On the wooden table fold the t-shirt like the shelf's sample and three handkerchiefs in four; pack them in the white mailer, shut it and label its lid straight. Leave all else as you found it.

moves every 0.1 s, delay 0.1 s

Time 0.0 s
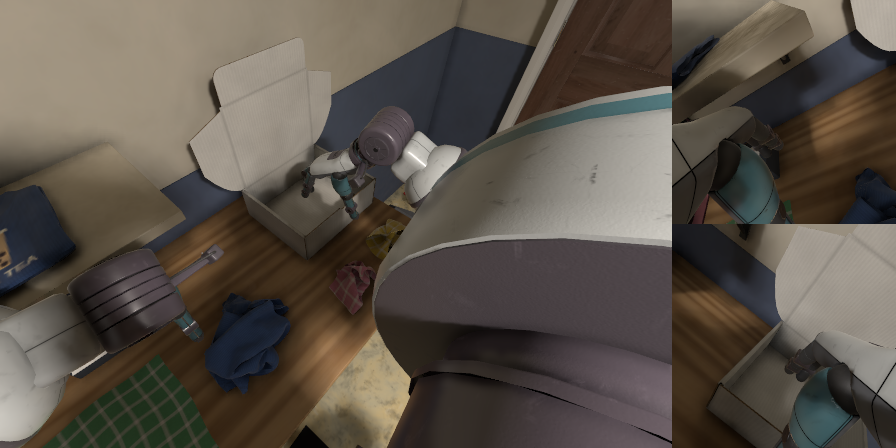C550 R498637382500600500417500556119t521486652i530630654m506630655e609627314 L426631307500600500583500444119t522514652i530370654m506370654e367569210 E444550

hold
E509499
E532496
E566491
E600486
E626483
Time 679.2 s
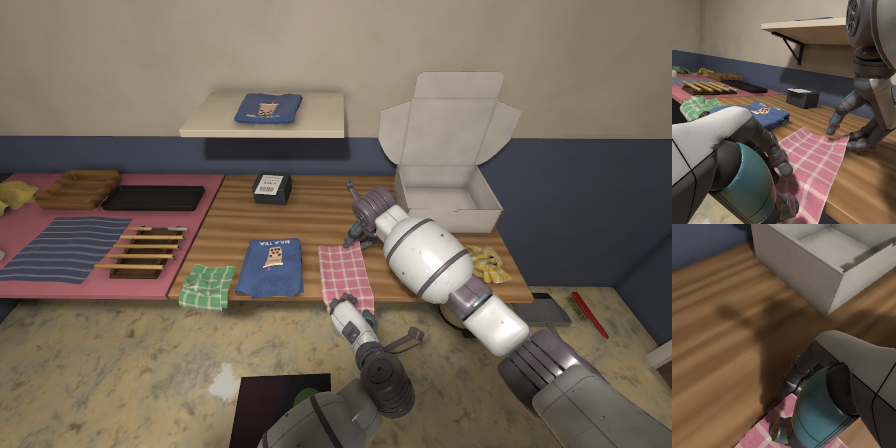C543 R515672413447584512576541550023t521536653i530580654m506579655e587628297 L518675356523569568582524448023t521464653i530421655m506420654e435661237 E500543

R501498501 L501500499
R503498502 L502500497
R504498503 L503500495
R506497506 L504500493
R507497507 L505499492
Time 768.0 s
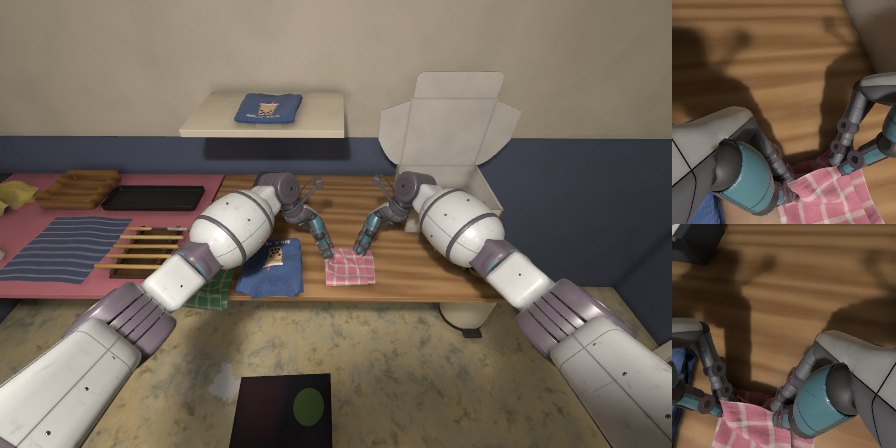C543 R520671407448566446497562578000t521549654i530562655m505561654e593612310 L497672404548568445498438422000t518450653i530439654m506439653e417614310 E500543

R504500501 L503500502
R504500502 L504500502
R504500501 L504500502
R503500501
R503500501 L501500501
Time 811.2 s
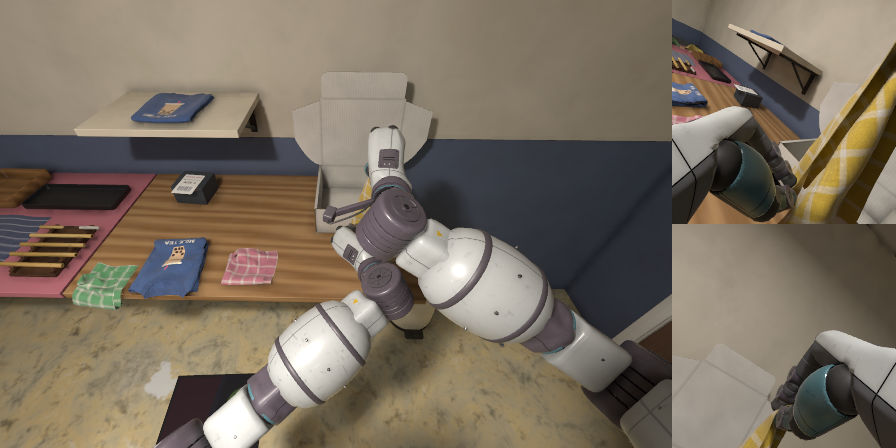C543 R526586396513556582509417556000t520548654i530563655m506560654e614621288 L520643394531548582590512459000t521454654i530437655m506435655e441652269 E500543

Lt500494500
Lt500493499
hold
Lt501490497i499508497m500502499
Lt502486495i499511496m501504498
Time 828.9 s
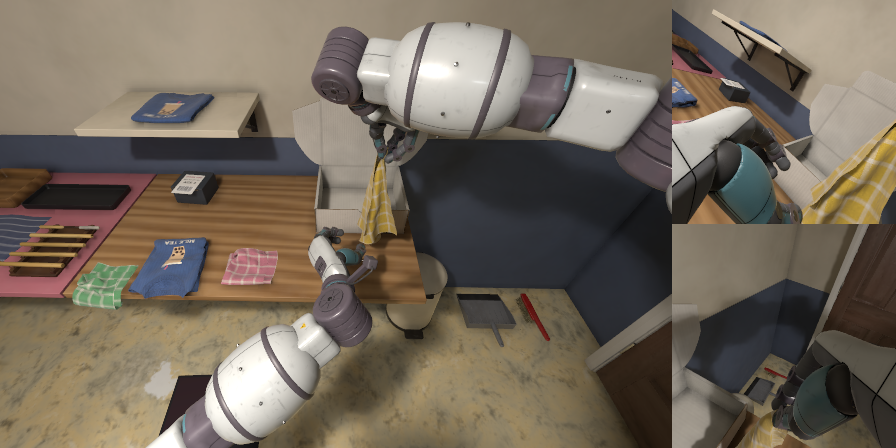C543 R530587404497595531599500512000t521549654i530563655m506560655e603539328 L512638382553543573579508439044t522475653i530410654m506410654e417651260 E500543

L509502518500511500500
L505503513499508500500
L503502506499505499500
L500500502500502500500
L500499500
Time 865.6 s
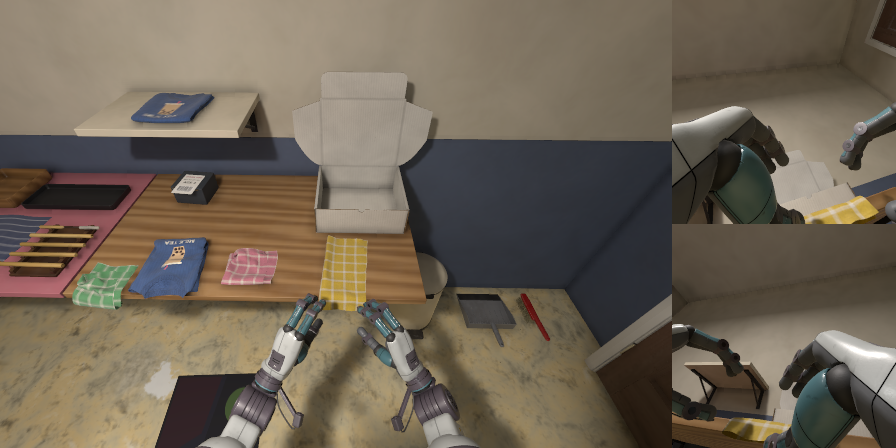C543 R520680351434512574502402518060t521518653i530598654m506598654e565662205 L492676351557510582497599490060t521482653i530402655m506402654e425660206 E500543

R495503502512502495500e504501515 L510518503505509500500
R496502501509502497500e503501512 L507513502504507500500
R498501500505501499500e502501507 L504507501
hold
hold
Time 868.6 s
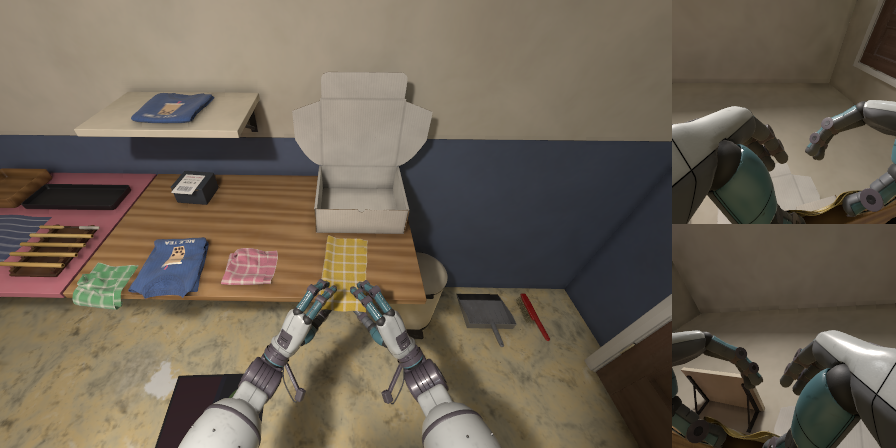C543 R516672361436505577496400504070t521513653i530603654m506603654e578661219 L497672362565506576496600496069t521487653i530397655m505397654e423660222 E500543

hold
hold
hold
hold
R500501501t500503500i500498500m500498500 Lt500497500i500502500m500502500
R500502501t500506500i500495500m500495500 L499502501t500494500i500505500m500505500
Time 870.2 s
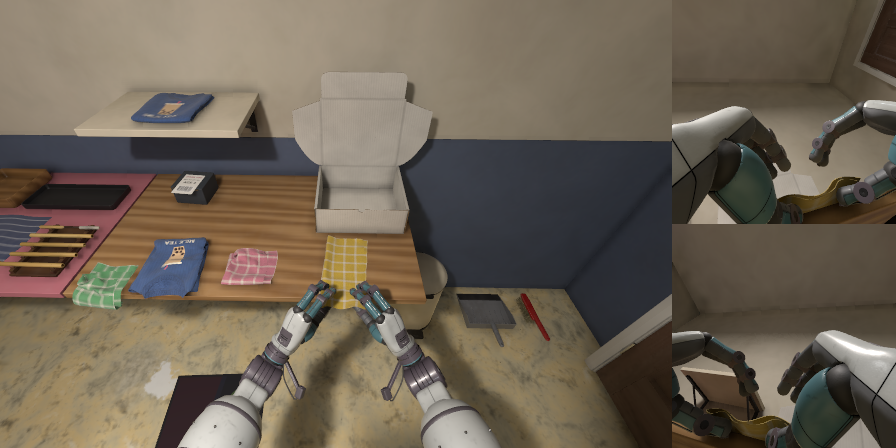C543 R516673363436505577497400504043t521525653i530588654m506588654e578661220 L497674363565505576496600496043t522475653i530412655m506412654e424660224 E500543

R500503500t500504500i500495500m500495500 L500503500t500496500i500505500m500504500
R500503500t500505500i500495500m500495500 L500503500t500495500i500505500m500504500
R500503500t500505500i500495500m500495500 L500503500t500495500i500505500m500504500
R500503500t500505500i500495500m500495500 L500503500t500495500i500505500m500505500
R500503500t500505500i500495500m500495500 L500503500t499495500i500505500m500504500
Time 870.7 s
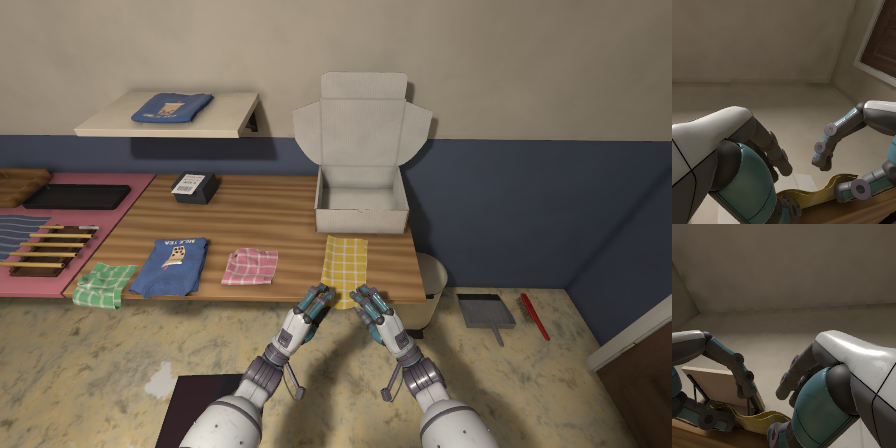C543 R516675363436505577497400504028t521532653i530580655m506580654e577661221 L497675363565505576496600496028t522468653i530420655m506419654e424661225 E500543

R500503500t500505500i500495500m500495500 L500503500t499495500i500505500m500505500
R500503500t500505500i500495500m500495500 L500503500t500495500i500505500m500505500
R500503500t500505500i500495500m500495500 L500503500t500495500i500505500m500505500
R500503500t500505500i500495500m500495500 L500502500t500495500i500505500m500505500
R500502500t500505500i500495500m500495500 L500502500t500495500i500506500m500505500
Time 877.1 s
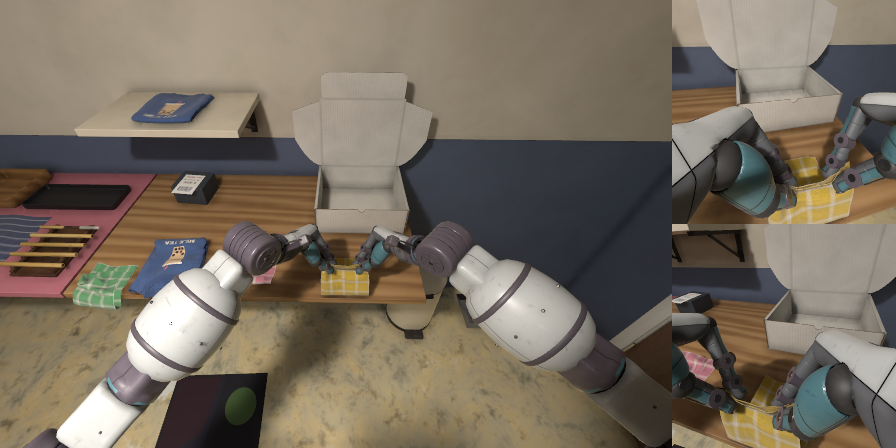C543 R518652376445583494498505600000t520547654i530563655m505562655e626625269 L498652376555583494497495400000t521455655i530439654m506439653e398642266 E500543

R501506517486500499500 L500505518486500501500
R501506517487500499500 L500506517486500500500
R500507516487500499500 L501508516487500500500
R501510516487500499500 L501510516487500501500
R501511515487500499500 L501511516487500501500
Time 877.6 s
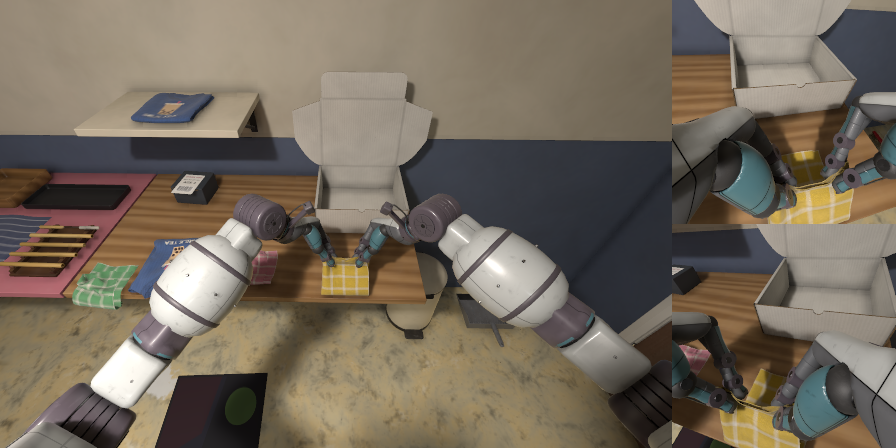C543 R518656384446579472498532595000t520547654i530563655m505562655e618621285 L499656385554579472497469405000t520455655i530439654m506439653e406636283 E500543

R501511515488500499500 L501511516488500501500
R500512514488500499500 L500512515488500501500
R501512513489500499500 L500512514489500501500
R500513512490500499500 L500513513490500500500
R501514512491500499500 L501514512490500500500
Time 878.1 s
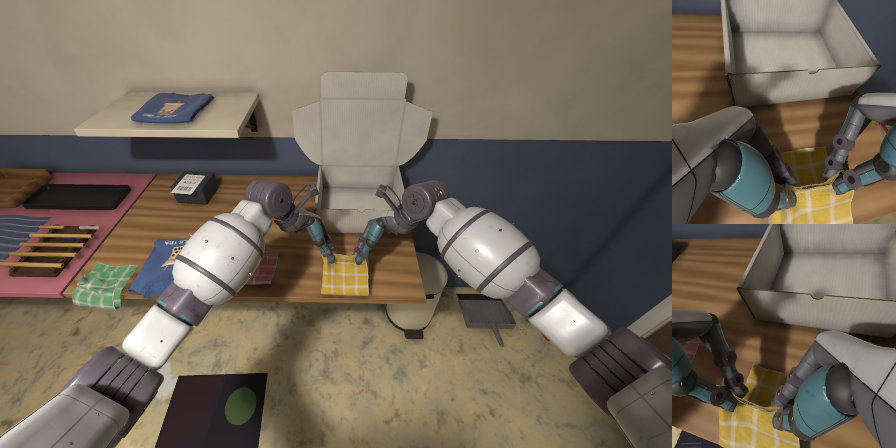C543 R518662391447572455498552585000t520547654i530563655m505562655e608619295 L499662392553572455497448414000t520455655i530439654m506439653e415630294 E500543

R501516511491500499500 L501515511491500501500
R501515511492500499500 L501515510492500501500
R500516509493500499500 L500515509494500501500
R500513507496500500500 L500513507496500501500
R500509504498500500500 L500509505498500501500
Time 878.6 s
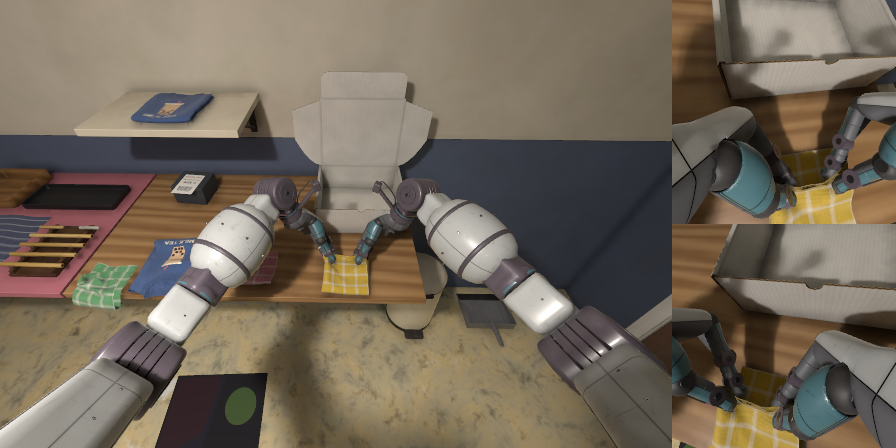C543 R518669395447564444498564577000t520547654i530563655m505562655e599617302 L499670396553565445497436423000t520455655i530439654m506439653e422626301 E500543

R500504502 L500505502499500500500
hold
hold
hold
hold
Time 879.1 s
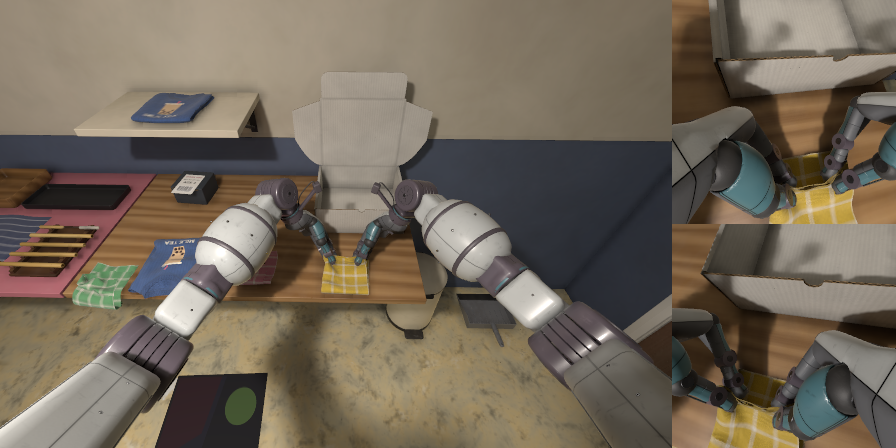C543 R518671396447564444498565576000t520547654i530563655m505562655e598617303 L499671397552564444497435424000t520455655i530439654m506439653e423626302 E500543

hold
R500500501 L500499501
R500499502t502512496i499494498m501500498 L500499503t502486496i500504499m500497500
R500498503t502499498i500506499m501510499 L500498503t501498498i500491501m500488501
R501498502t501490499i500515501m501518501 L500498502t501507499i500483501m500486501
R500497501t501488499i500515500m500516500 L500497501t501510499i499483499m500484501
R500496501i500513499m500510500 L500497501t501511500
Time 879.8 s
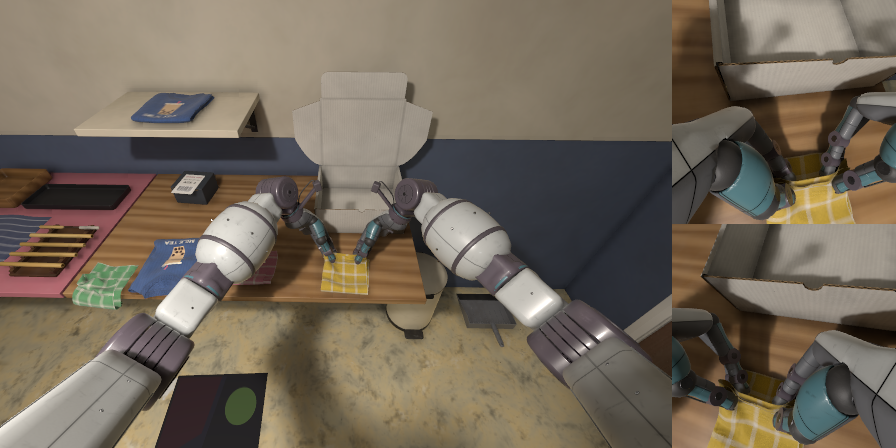C543 R518670397447564444498565576009t521543653i530572655m506574655e598617303 L499671398552564444497435424008t521456653i530428655m506428654e424625303 E500543

R500496502t500496500i500505499m500503499 L500496501t500505500i500495499m500495500
R500498502i500501499 L500497502t500501500
R500498502 L499498503i500501500
R501498503i500499500 L499499503
R502499504 L498499504
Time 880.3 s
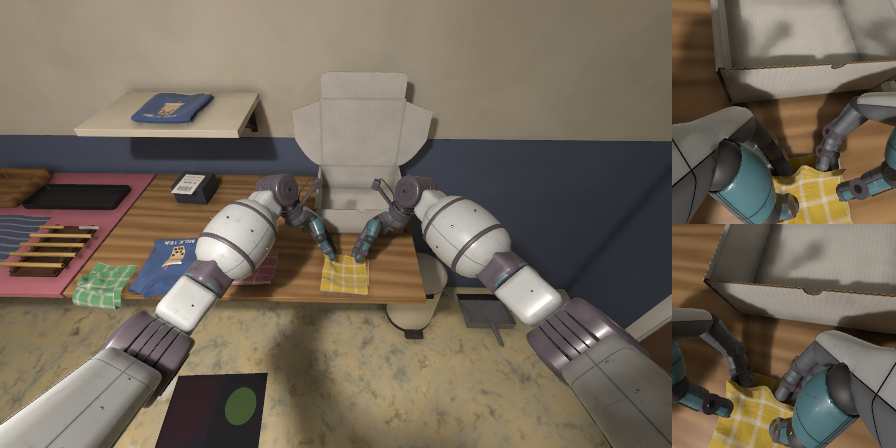C543 R518669398447564444498565576023t521537653i530580654m506580654e597616304 L499669399552564444497435424023t521463653i530420654m506421654e424624304 E500543

R502499505 L498498505
R503499505 L497498505
R503498505 L497498505
R504497505 L496497506
R505495506 L496495506
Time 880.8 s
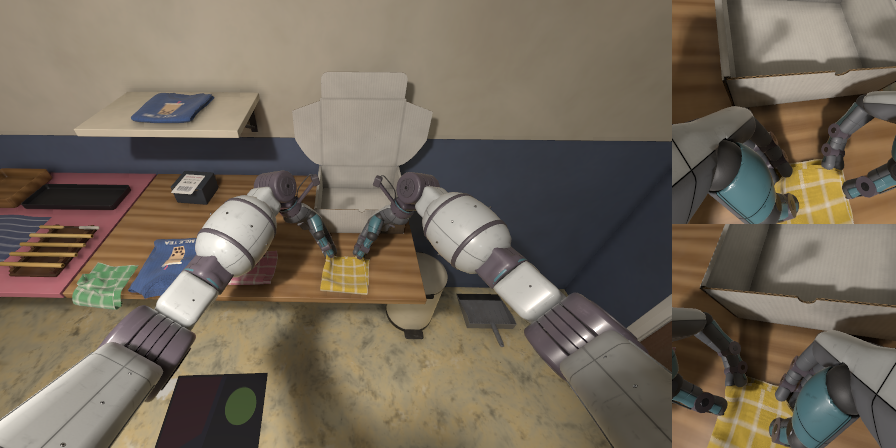C543 R520668401447564444498565576023t521537653i530579654m506580654e596615306 L498668402552564444497435424022t521463653i530421654m506421654e424622306 E500543

R506492506 L494492505
R506489504 L493489504
R508484502 L491483502
R509479500e511490502 L491479500
R510474497 L491474497
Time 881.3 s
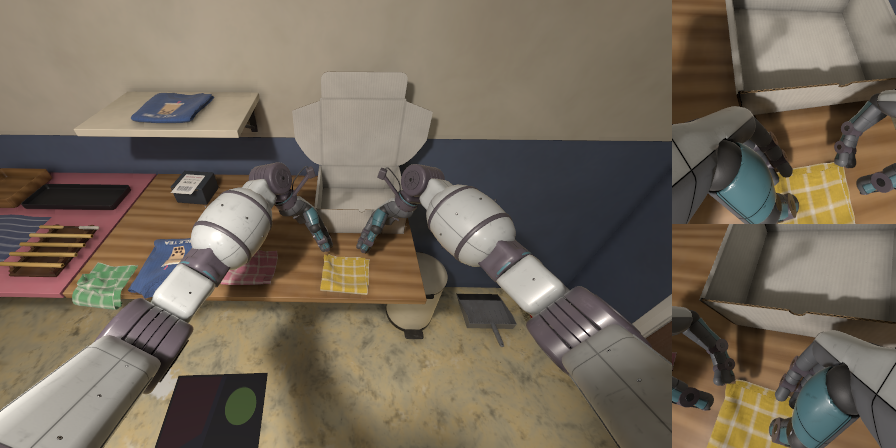C543 R523662403447564444498565576023t521537653i530579654m506580654e599611307 L494662404552564444498435424022t521463653i530421654m506421654e422620307 E500543

R509471495 L492472495
R506481496 L494482496
L497493498
L500500500
hold
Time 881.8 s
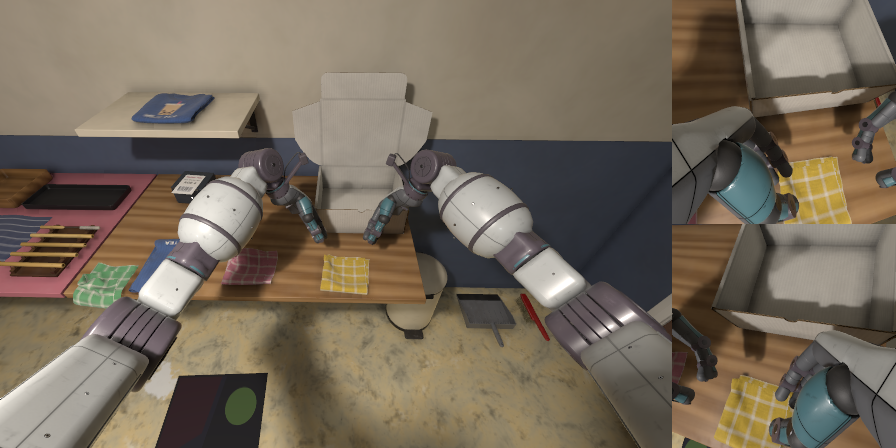C543 R526653402447564444498565576023t521537653i530579654m506580654e603609307 L491653403552564444498435424022t521463653i529421654m506421654e419619307 E500543

hold
hold
R500499496503500500500t500496500i500505500m500504500 L498498496504500500500t500504500i500496500m500496500
R499498492507500500500t500492500i500508500m500508500 L496497493508500501500t500507500i500493500m500493500
R500497486512500500500t500489500i500511500m500510500 L493497488512500502500t500511500i500490500m500490500e477513480
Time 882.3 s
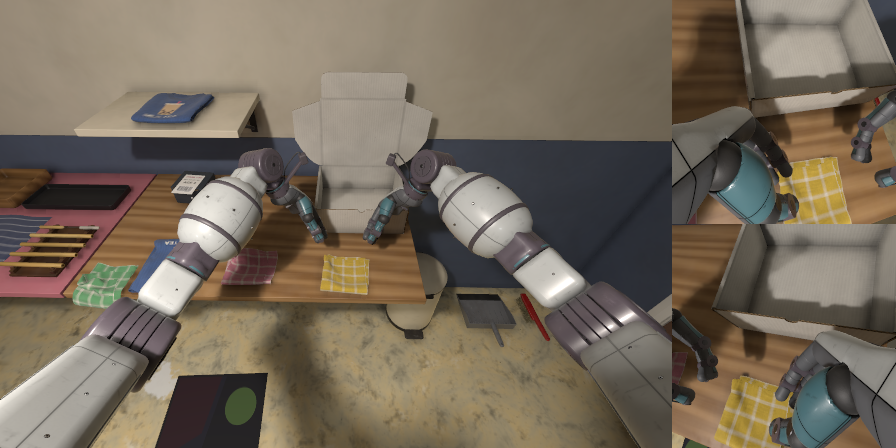C543 R526653401447565445498564577024t521536653i530580654m506580654e604609306 L491653402552565445497437423023t521464653i530420654m506420654e418620306 E500543

R500495482515500501500t500488500i500511500m500511500 L493494485515500501500t500512500i500489500m500489500e472514475
R500495480517500502500t500488500i500511500m500511500 L492494482516500501500t500512500i500488500m500488500e472516470
R499495480517500502500i500508500m500508500 L492494481516500501500t500509500i500491500m500491500
R499496480516500501500 L492495482517501501500
R499497481516500501500 L492497483517501501500
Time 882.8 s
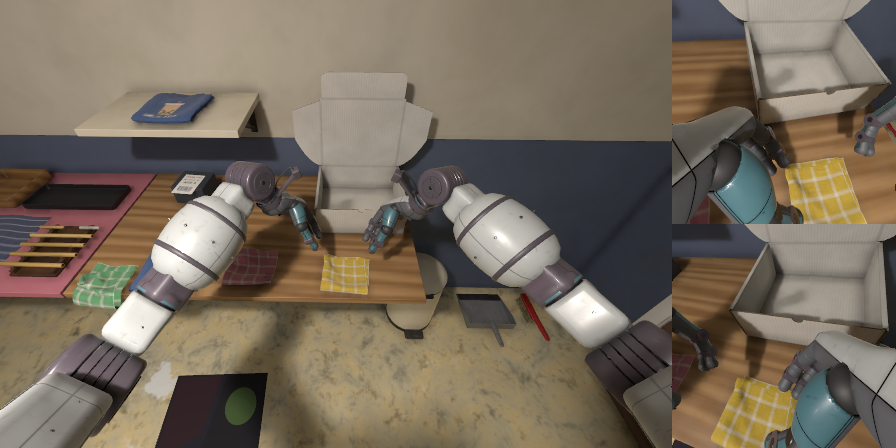C543 R526651393447578466497538592057t521519653i530597654m506597654e619617288 L487651395550580466499462408057t521481653i530403654m506403654e402629289 E500543

R499498481516500502500m500501500 L491497483516500501500
R499499479517500502500 L491498481516500501500
R499500478517500502500 L491499480517500502500
R500502478517500501500 L490500480517500502500
R499503478516500501500 L490501480516500501500
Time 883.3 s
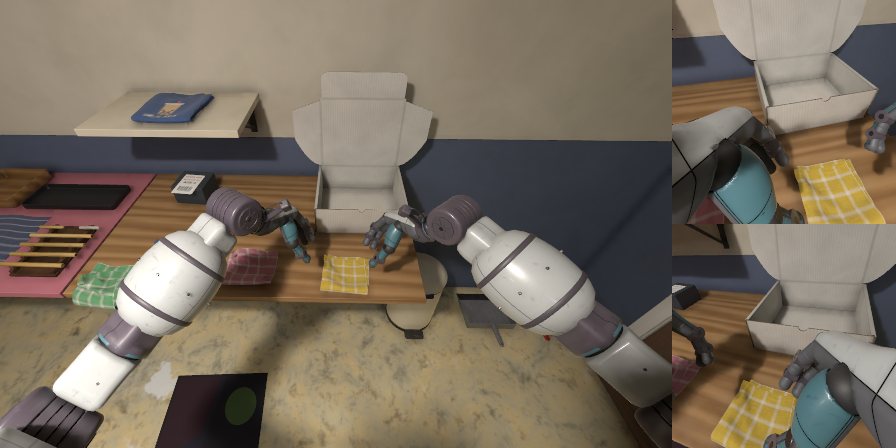C543 R526650383445583491497508600060t521518653i530598654m506598654e629622270 L482650386547588493499492400059t521482653i530402654m506402654e391635271 E500543

R499505477516499501500 L489502480516501501500
R499506477516499502500 L489503479517501501500
R499506477517500502500e507512459 L490503479517500501500
R498506476517500502500 L489504478517500501500
R498506476517500501500 L489504479517500502500
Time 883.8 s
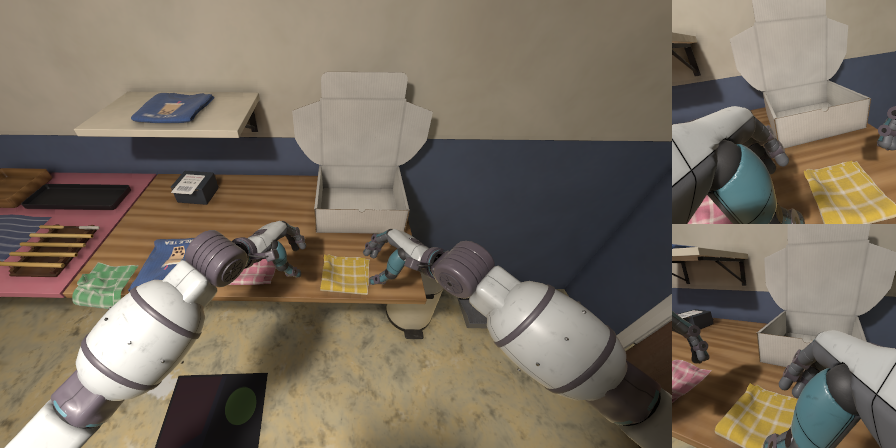C543 R525652373444582513496481598060t521518653i530598654m506598654e633627254 L477651377546587516499519402060t521482653i530402654m506402654e384639253 E500543

R499507477517500501500 L489506479517500502500
R499507478516500501500 L490505480516500501500
R499507482513500501500 L492504484513500501500
R499506487510501501500 L493504489510500501500
R500504494 L496503495
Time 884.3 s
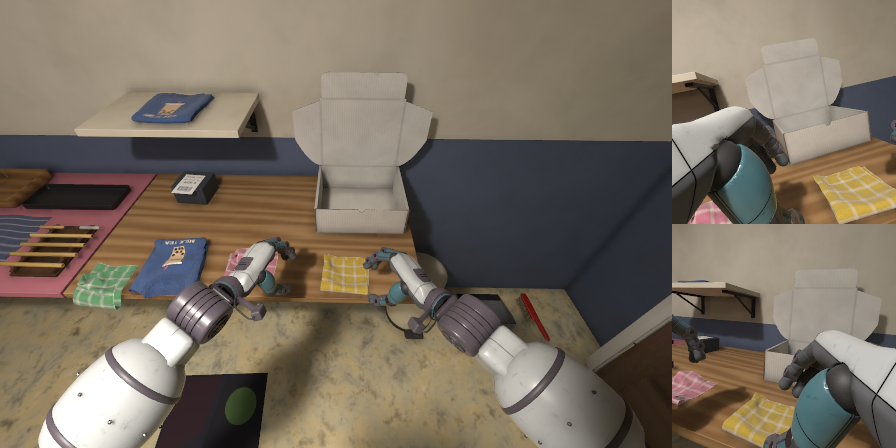C543 R524654362442573537497453588060t521518653i530598654m506598654e629637229 L472652367544579542498548412060t521482653i530402654m506402654e382643227 E500543

hold
R500501502500500500500 L500500501500500500500
R500502501
hold
hold
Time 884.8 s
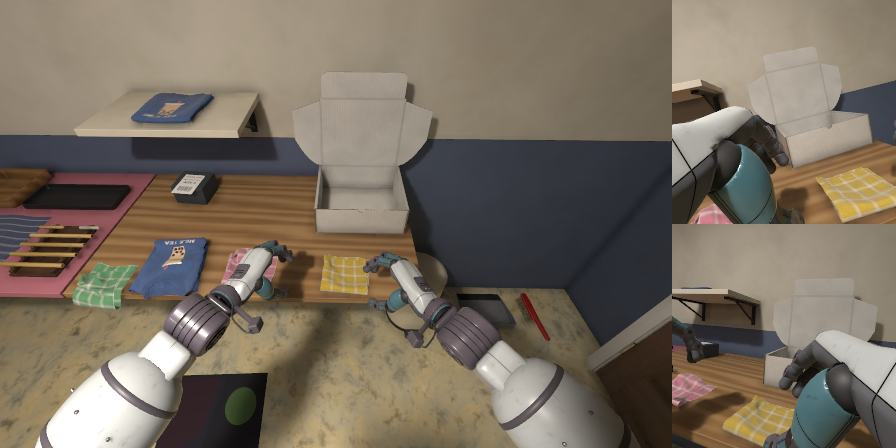C543 R524655361442571539497450587060t521518653i530598654m506598654e628638227 L471652366544578544497550414060t521482653i530402654m506402654e382643226 E500543

hold
R500500500
hold
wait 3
B500502500
B500505500
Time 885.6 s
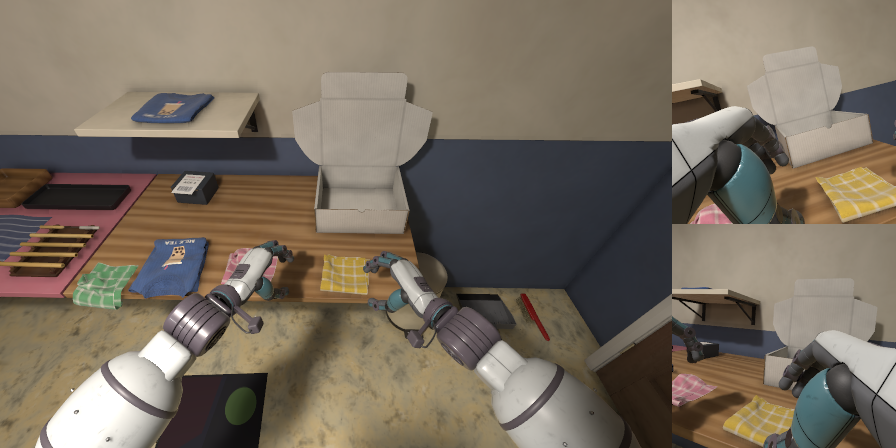C543 R524655361442571539497450587060t521518653i530598654m506598654e628638227 L471652366544578544497550413060t521482653i530402654m506402654e382643226 E500543

B500508500
B500511500
B500514500
B500517500
B500520500
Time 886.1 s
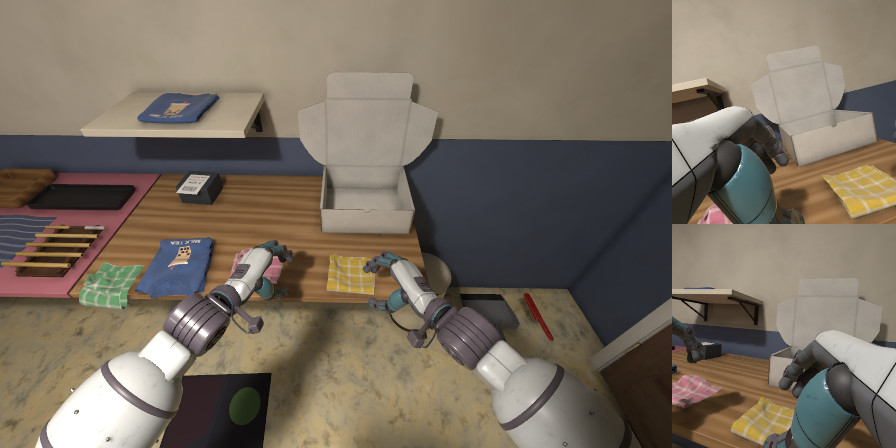C543 R524655361442571539497450587060t521518653i530598654m506598654e627638227 L471652366544578544497550413060t521482653i530402654m506402654e382643226 E500543

B500522500
B500524500
B500527501
B500529501
B500531500
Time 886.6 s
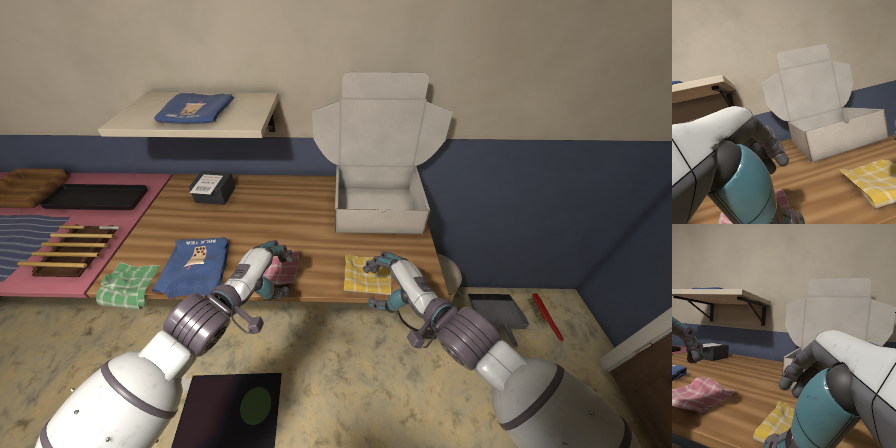C543 R524655361442571539497450587060t521518653i530598654m506598654e627638227 L471652366544578544497550413060t521482653i530402654m506402654e382643226 E500543

B500533500
B500535500
B500536500
B500537500
B500538500
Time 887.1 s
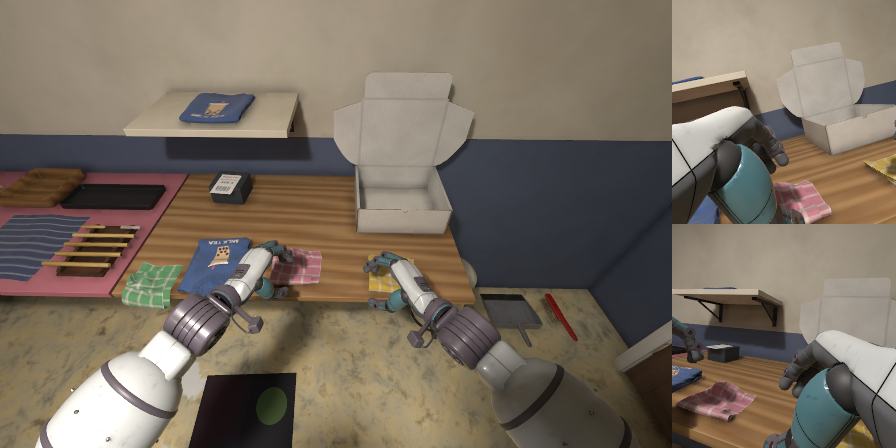C543 R524655361442571539497450587060t521518653i530598654m506598654e628638227 L471652366544578544497550413060t521482653i530402654m506402654e382643226 E500543

B500539500
B500540500
B500541501
B500542501
B500542500
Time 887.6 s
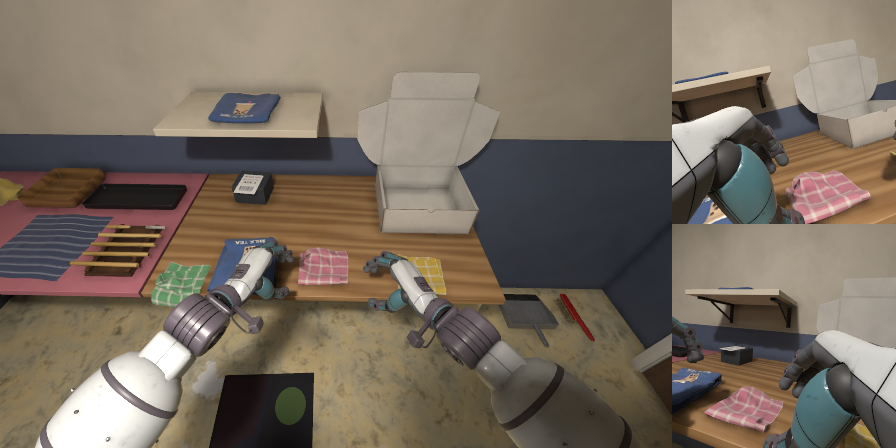C543 R524655361442571539497450587060t521518653i530598654m506598654e628638227 L471652366544578544497550413060t521482653i530402654m506402654e382643226 E500543

B500542500
B500541500
B500541500
B500540500
B500539501
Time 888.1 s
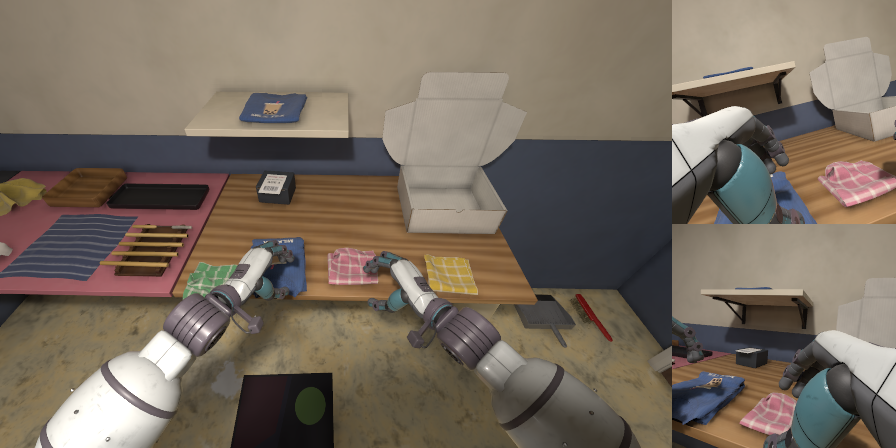C543 R524655361442571539497450587060t521518653i530598654m506598654e628638227 L471652366544578544497550413060t521482653i530402654m506402654e382643226 E500543

B500538501
B500537500
B500536500
B500534500
B500532500
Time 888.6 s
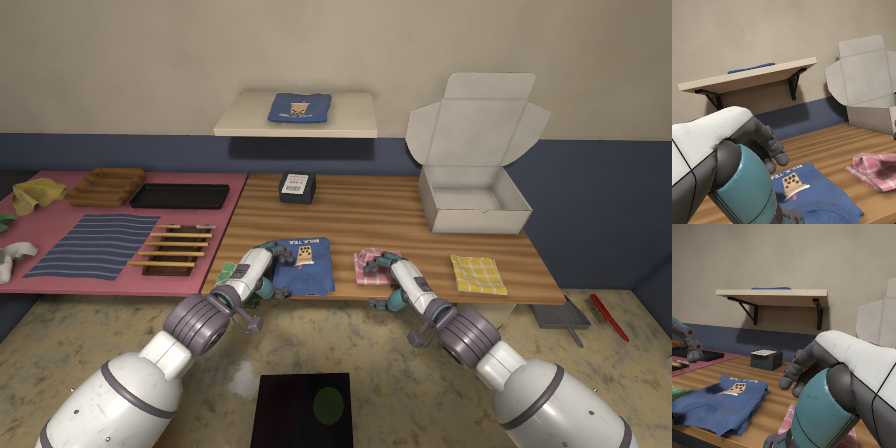C543 R524655361442572539497450587060t521518653i530598654m506598654e628638227 L471652366544578544497550413060t521482653i530402654m506402654e382643226 E500543

B500530500
B500529500
B500527500
B500524500
B500521501
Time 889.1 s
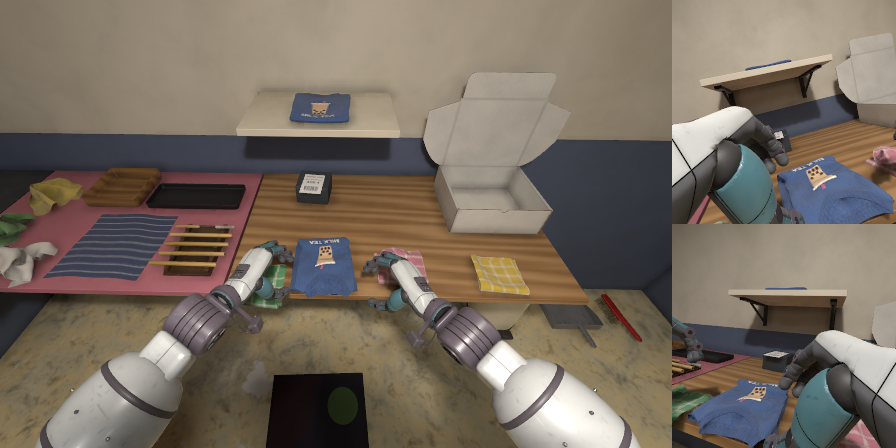C543 R525655361442572539497450587060t521518653i530598654m506598654e628638227 L471652366544578544497550413060t521482653i530402654m506402654e382643226 E500543

B500518501
B500516500
B500513500
B500511500
B500508500
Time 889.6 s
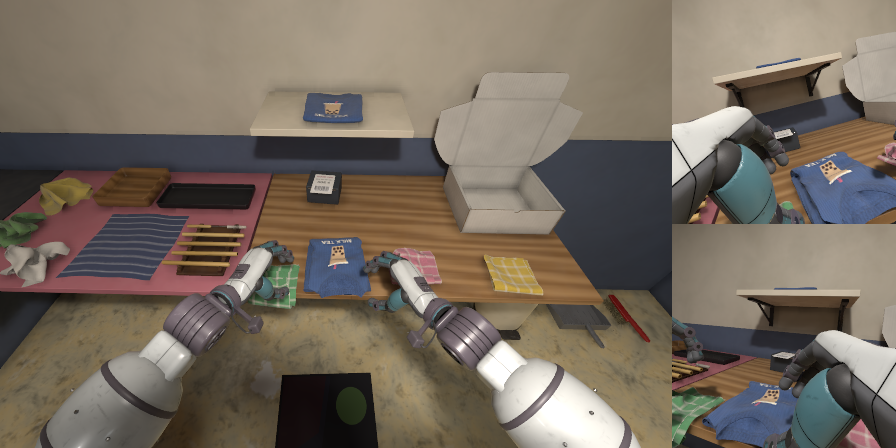C543 R524655361442572539497450587060t521518653i530598654m506598654e628638227 L471652366544578544497550413060t521482653i530402654m506402654e382643226 E500543

B500505500
hold
hold
hold
Le505503498
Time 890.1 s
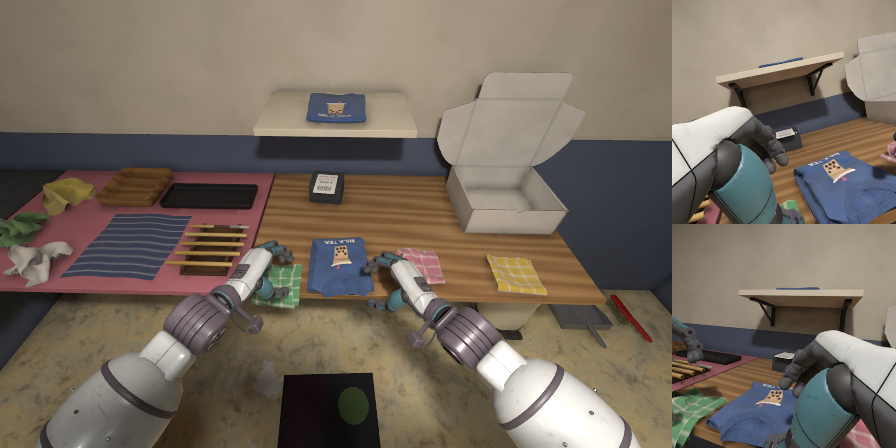C543 R524655361442571539497450587060t521518653i530598654m506598654e627638227 L471652366544578544497550413060t521482653i530402654m506402654e382643226 E500543

Le514509493
Le521514490
Le524515489
Le526515490
L500500500e527515490
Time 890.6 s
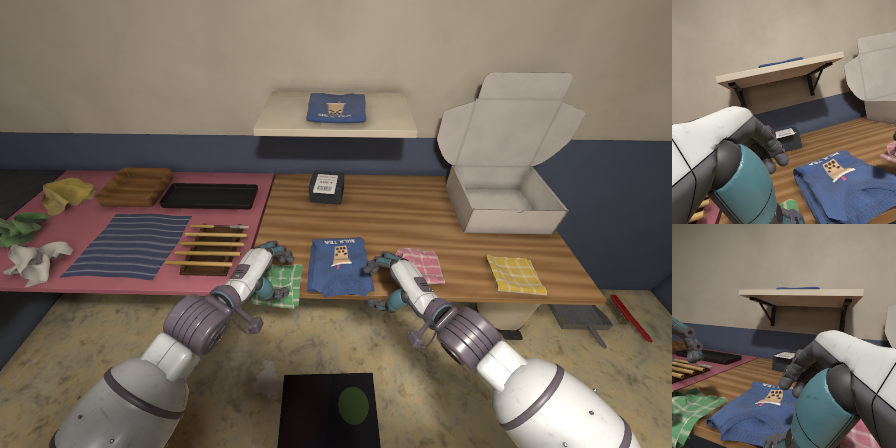C543 R524655361442571539497450587060t521518653i530598654m506598654e628638227 L471652367544578544497550414060t521482653i530402654m506402654e392649222 E500543

Le528515490
Le530514491
Le531513492
Le532512492
L500502499e533512492
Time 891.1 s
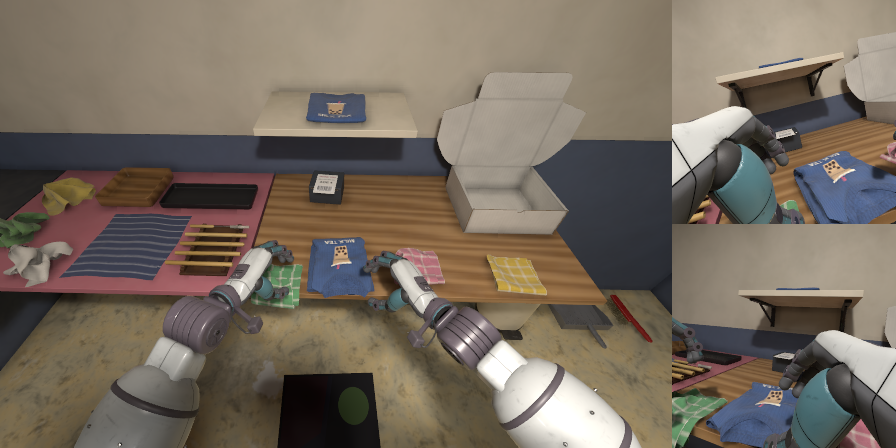C543 R524655361442572539497450587060t521518653i530598654m506598654e628638227 L471652366544578544497550414060t521482653i530402654m506402654e407656217 E500543

Le534511493
Le536510495
Le537509496
Le538508497
L499501500e539507497
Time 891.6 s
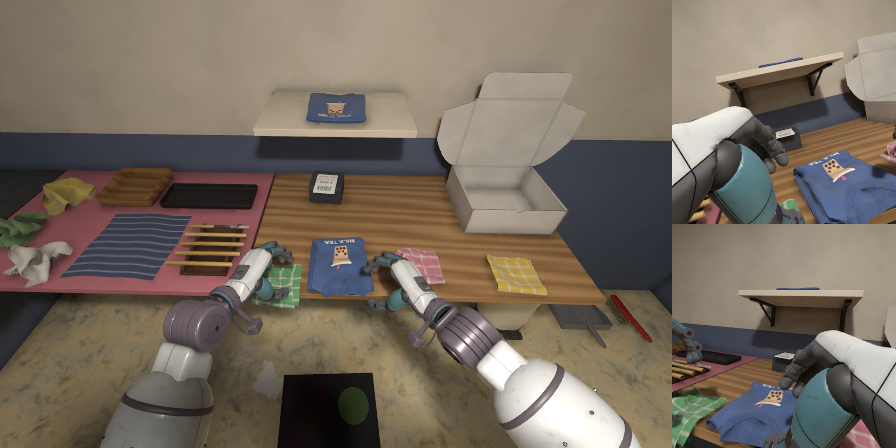C543 R524655361442571539497450587060t521518653i530598654m506598654e628638227 L471652366544578544497551414060t521482653i530402654m506402654e425661214 E500543

Le540506498
Le540505499
L500501499e541504501
Le542502502
L501500500499500500500e542500503
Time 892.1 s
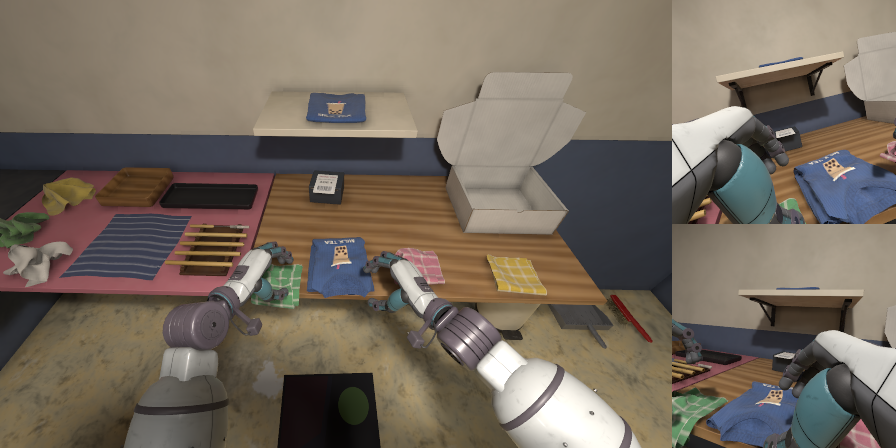C543 R524655361442571539497450587060t521518653i530598654m506598654e628638227 L471652366544578545497551414060t521482653i530402654m506402654e446663213 E500543

R500500500501500500500t500497500i500503500m500502500 L501501499500500501500t500502500i500498500m500499500e535499501
R500503497504500500500t500496500i500504500m500504500 L503504496503499501500t500504500i500496500m500496500e516499490
R499506494508501500500 L505507493508498501500e496500477
R498508491513501499500 L507508489513497502500e480498466
R498511489516502499500 L509510486516496502500e469496461
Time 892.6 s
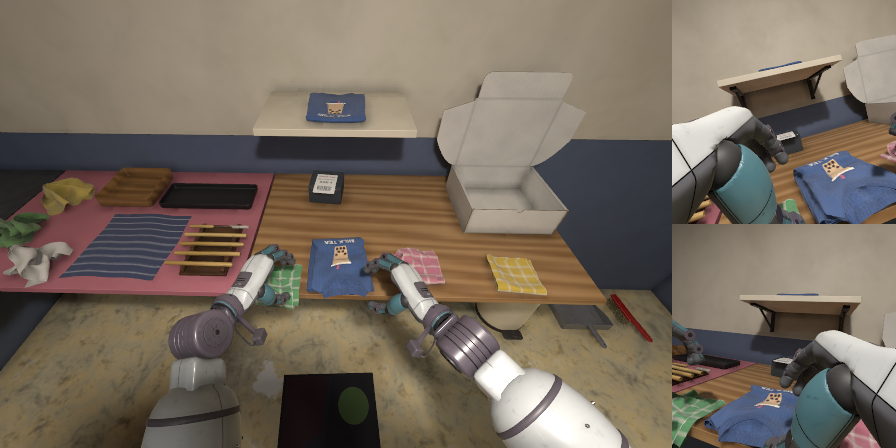C543 R524656359443567547498441581067t521514653i530601654m506602654e622642219 L473654364541574553498559419067t521485653i530399654m506398654e451662206 E500543

R499511489517502499500 L511511486517496502500e463493463
R499513489517502499500 L512513486518497502500e462492469
R499512490517502499500 L512513487518497502500e458491476
R499515489517502500500 L511515486517497501500e453491485
R499513490517502500500 L511514487517497501500e449491495
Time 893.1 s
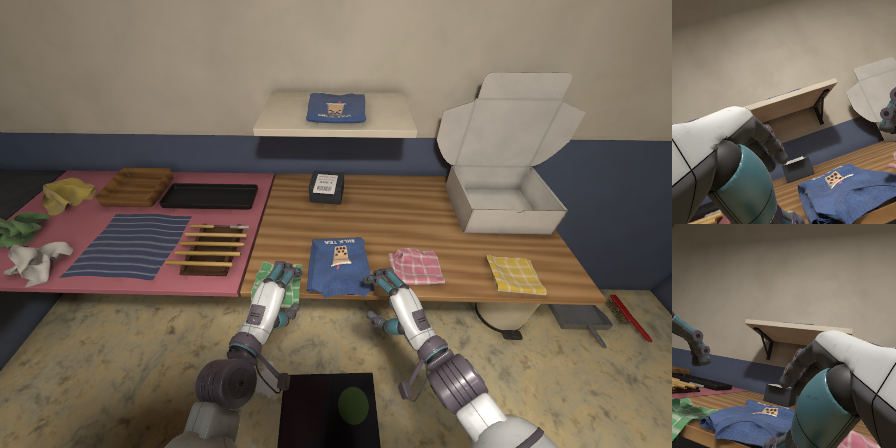C543 R524662355446550567499419559067t521514653i530602654m506602654e601652201 L478659358535555576501581441067t521486653i530398654m506398654e432659192 E500543

R498514491517502499500 L510517487517496502500
R497515493517502499500 L513517489518497502500
R496518495517501499500 L514520492517497502500
R495520497517501499500 L515523495517497502500
R495520499517501500500 L516524496517497502500
